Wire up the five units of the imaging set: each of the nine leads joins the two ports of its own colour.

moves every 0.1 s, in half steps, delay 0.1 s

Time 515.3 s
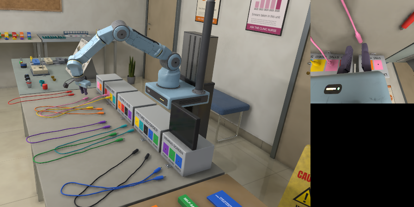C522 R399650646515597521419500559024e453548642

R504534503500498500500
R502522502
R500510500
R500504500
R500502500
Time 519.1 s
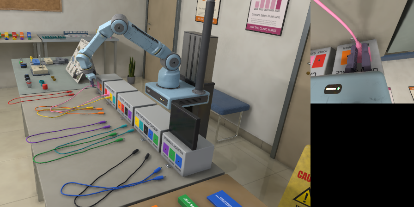C522 R405645681523597512452500587012e451539660

R511500507e503490510
R511498507
R515500508
R522500511
R522500511
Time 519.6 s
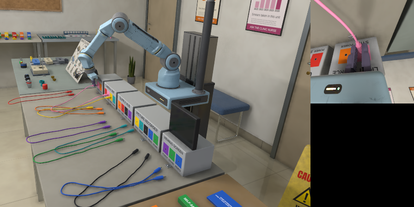C522 R408645682522597512451500587012e452536661

R522500513
R522500513
R517500510
hold
hold
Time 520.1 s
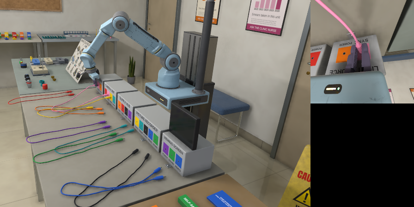C522 R409645683521597512451500587011e453535662

R509500505
R502500502
R500500498
R498500498
hold
hold
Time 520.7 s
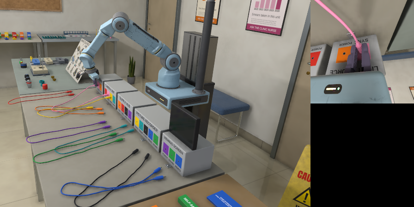C522 R409645683523596512452500587012e452537661

R496500499500500502512
hold
R498500498500500500500
hold
hold
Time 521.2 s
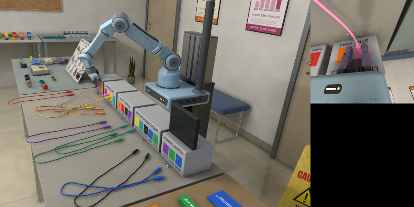C522 R409645683523597513451500587024e452537661

hold
R498490498
R495482493
R499476476500502500500
R504476453500506500500
R513486430500510500500
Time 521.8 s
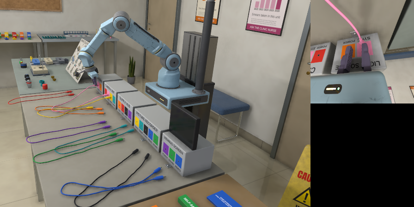C522 R409640676523597512454500589024e455534658

R521498413500512500500
R526500404500512500500
R528500404500514500500e526496454
R528502404500514500500
R528502400500514500500
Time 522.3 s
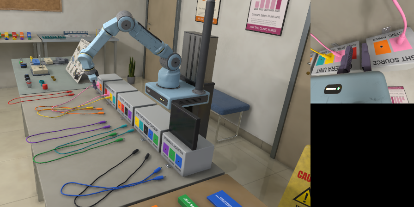C522 R416640652524597510465500594024e462534645

R528500400500514500500
R528500402498514500500
R526500404498514500500
R526500402500514500500
R526502404500514500500
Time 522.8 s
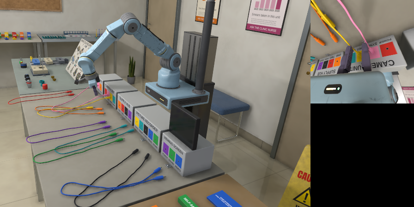C522 R423641624525597506478500597024e470536631

R526502404500514500500e540526436
R527504410500512500500e546534430
R525506414500510500500e544536436
R519506429e532530452
R515506446e524524465
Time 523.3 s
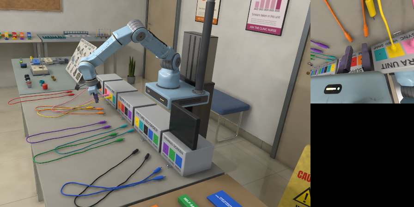C522 R430642600525597504488499599024e481544614

R510506465e517520474
R505504479e512516482
R501502492e507508491
Re502504498
R500500500
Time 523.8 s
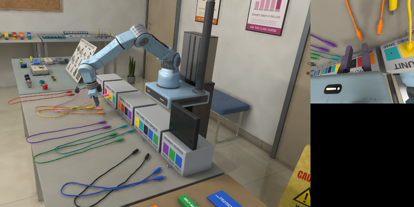C522 R431643595525597504488499599024e484547610

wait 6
R498500502
hold
hold
hold
R504506499
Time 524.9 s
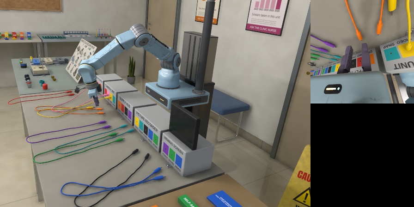C522 R431642595525597504488499599024e484547610

R506516501500498500500
R510530501500494498500
R514540502498492498500
R512544502498494500500
R510542501
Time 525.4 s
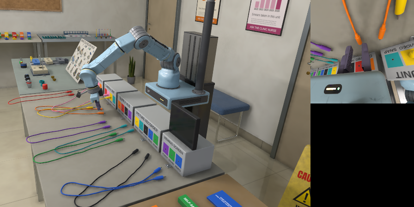C522 R434651596526597504483500599024e483551608

R506532499
R504520501
R502510502
R500506500
hold
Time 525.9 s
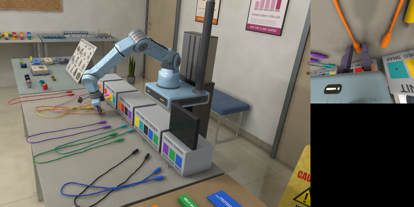C522 R435656596526597504483500599024e483554607

hold
R500500500500500500476
hold
hold
hold
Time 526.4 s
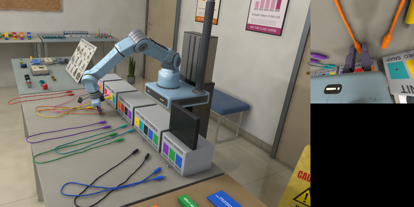C522 R435656596526597504483500599012e483554607

hold
hold
hold
hold
R500490500
R500478500500498500500
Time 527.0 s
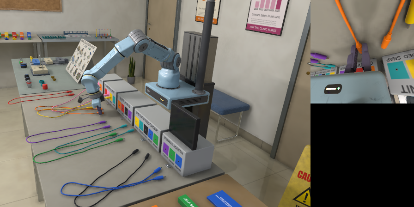C522 R435656596526597504483500599012e483554607

R500460500500492500500
R502444500500486500500
R512436500500480500500
R526446501502474500500
R546468500502470500500
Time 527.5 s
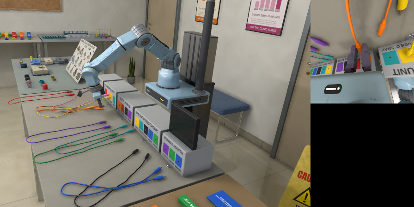C522 R436643596525597507471500596012e488544610

R563492500500470500500
R559512505500478500500
R545522508500488500500
R529524508
R515516506500498500500
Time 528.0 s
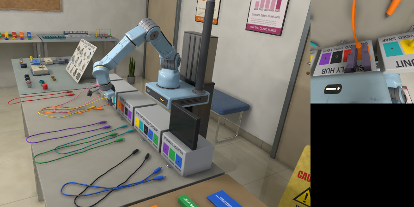C522 R450644597523597512452500588012e496539609

hold
R500502502
hold
R500500500
hold
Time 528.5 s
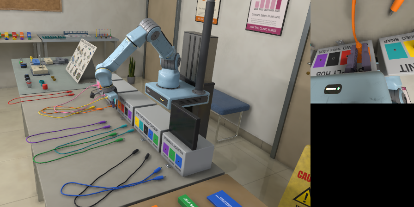C522 R451645598523597512452500588012e496539609

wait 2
R504500501
R508500503
R511500505
R511500507
R513500506
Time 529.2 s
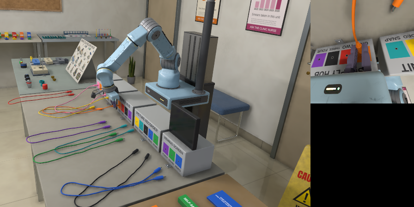C522 R453645599522597512452500588012e498538609

R513500506
R515500508
R517500510
R519500510
R519500510
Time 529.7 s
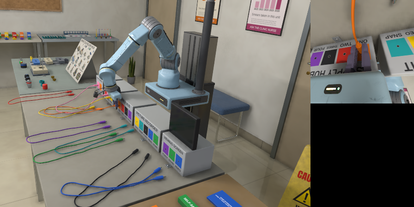C522 R456645600521597512452500588012e500536609

hold
hold
hold
R511500505
R504500501
R500500498
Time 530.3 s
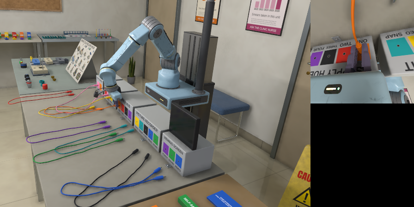C522 R456645600521597512452500588012e499537609

R498500498
hold
hold
R498500498500500500512
hold
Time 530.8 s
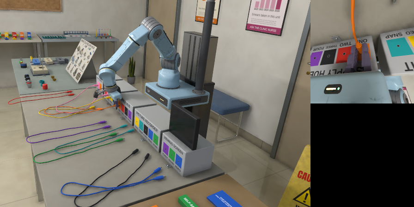C522 R456645600523597513451500587014e499537609

hold
R500500498
hold
hold
hold
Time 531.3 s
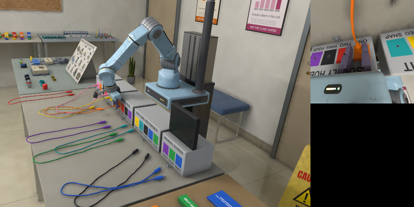C522 R455645600523597513452500587024e499537609

hold
R498492498500502500500
R490482499500504500500
R472476506500512500500
R455478514500522500500
R440488520500530500500
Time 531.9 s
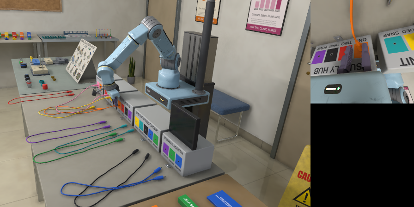C522 R451642600523597511458500591024e496536611

R430496523500534500500
R429504525500532500500
R431504525500532500500
R438506522500526500500
R450506518500518500500
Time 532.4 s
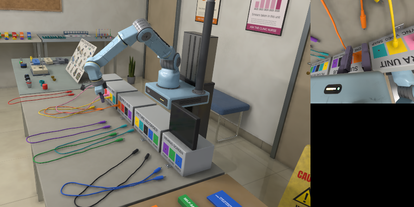C522 R433641607526597504487500599024e483543614

R466506514
R479504509
hold
hold
hold
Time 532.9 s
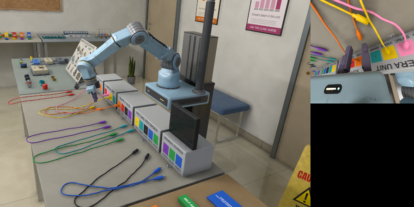C522 R426642609526597502492500600024e479545615

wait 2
R502506500
R506516499
R514530500500498500500
R518538500
R516544500500498500500
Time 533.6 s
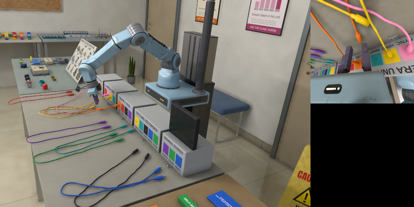C522 R429648609526597503492500600024e479548613

R514544500
R508532499498498500500e492512497
R504522499e492508501
R502512500500500500500e496506501
R502506500
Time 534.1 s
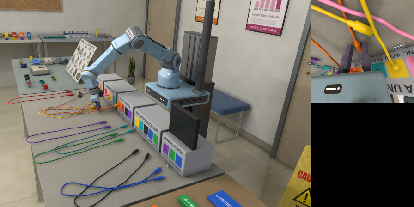C522 R431656609526597502490500600024e478551612

hold
R498500500500500500476
hold
R500500500
hold
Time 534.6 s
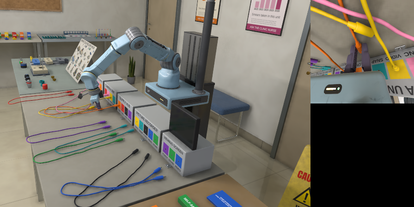C522 R431656609526597503490500600012e478552612

hold
hold
hold
hold
R500490500
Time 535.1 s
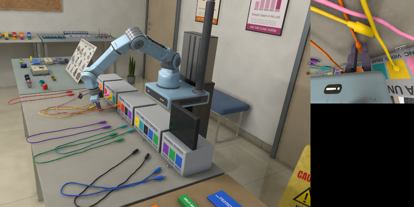C522 R431656609526597503490500600011e478551612

R500476500
R500458502
R501442504
R494438515500496500500
R486446534500490500500
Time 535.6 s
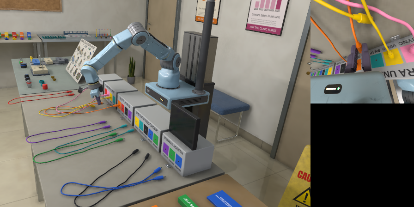C522 R430644611526597503489500599011e481543615

R475466560500486500500
R468488579500482500500
R461498592500480500500
R460500596502478500500
R460500598502478500500
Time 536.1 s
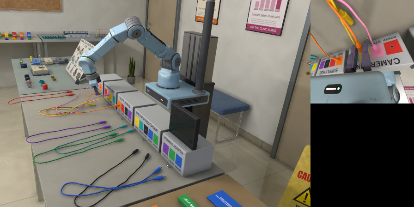C522 R421640632525597507472500596011e473539625

R460502598500478500500
R460500598500478500500
R461500594500480500500
R463502591500484502500
R469506589500488502500e464502549
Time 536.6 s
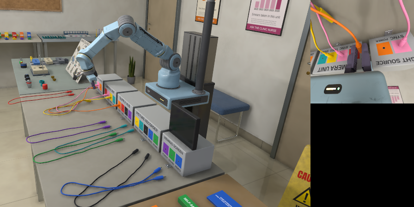C522 R411640659523597511454500589011e461539638

R488516566e473504538
R504526546502498500500
R513524525
R512514513500500500500
R507506505
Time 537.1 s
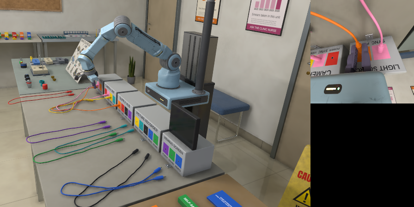C522 R411645670523597513451500587011e457541644

hold
hold
hold
hold
R502500500
R506502501
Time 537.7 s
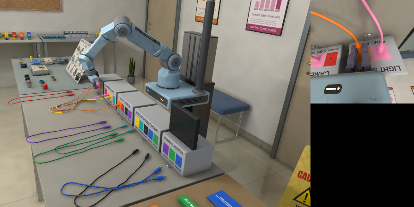C522 R411645671523597513452500588011e457541644

R509500505
R509500507
R511500507
R513500506
R515500506
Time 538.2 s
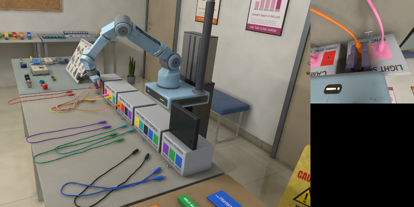C522 R414645672522597513451500587011e458539644

R519500508
R519502510
R521502509
R519502510
hold
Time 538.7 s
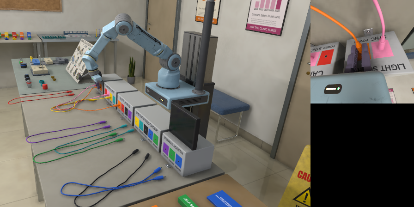C522 R415645673521597512451499587011e459538645

hold
R517502508
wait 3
R511502505
R504502499
R500502498
R498500498
